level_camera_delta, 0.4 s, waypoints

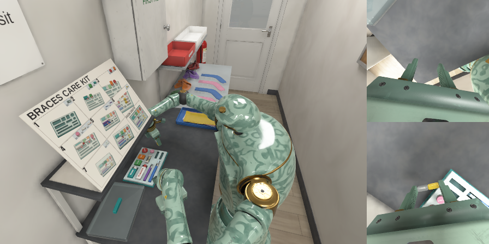R -161 824 898, 22 96 15, 58 -1 -82, 54. L -40 764 411, 2 100 2, 84 -2 53, 50. Base. Camera 887, 0 60 80, 100 0 0

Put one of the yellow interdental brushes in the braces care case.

R507501467500557500497 L500500500 B500500500
